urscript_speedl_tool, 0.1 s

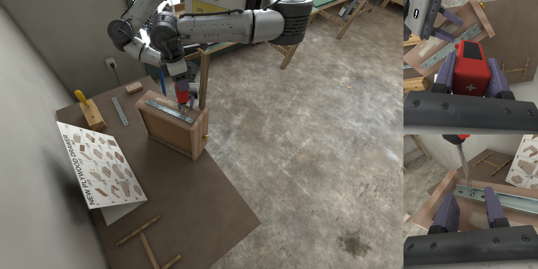R -39 614 529, -6 19 -98, -100 5 7, 40. L -46 444 489, 20 98 2, 28 -4 -96, 42. Base. Camera 1700, 4 85 53, 100 -5 0

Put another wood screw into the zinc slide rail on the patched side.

speedl(in_tool([0.000, 0.000, 0.000, 0.00, 0.00, 0.00]), a=5) # right
rq_move(148) # right
speedl(in_tool([0.000, 0.000, 0.000, 0.00, 0.00, 0.00]), a=5) # left
rq_move(168) # left
set_base([0.000, 0.000, 0.00])
